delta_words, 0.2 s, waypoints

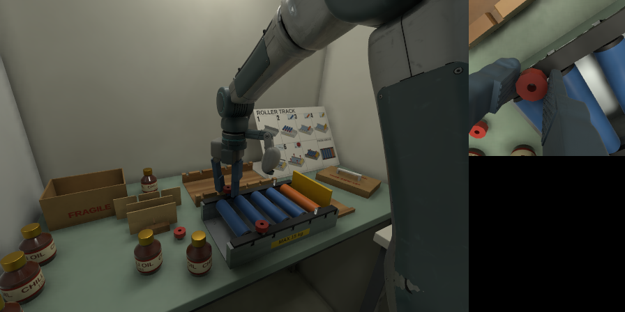R 4 301 528, 0 100 0, 92 0 -39, 28. Base. Camera 377, 1 34 94, 100 -3 0

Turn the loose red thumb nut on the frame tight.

R left 4 down 1 near 4 cw 21 close 10 B500500500
